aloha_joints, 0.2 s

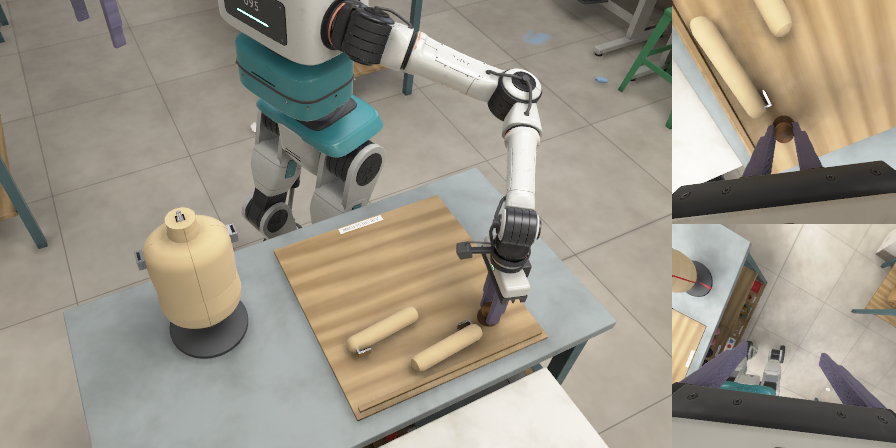R joints 142 31 -113 91 -47 97 -127, 411 -157 428, 0 0 -100, 0 -100 0, 128. L joints 115 123 -120 84 -103 80 -71, 149 692 34, 0 1 -100, -60 -80 0, 30. Torso joints 379. Base. Camera 865 951 1078, -47 -46 -75, -70 71 0
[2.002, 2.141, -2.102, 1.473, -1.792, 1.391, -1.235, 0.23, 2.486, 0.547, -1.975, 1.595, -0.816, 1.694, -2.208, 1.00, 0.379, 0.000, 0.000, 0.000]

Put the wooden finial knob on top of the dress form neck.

[1.990, 2.142, -2.077, 1.483, -1.788, 1.407, -1.232, 0.00, 2.486, 0.547, -1.975, 1.595, -0.816, 1.694, -2.209, 1.00, 0.379, 0.000, 0.000, 0.000]
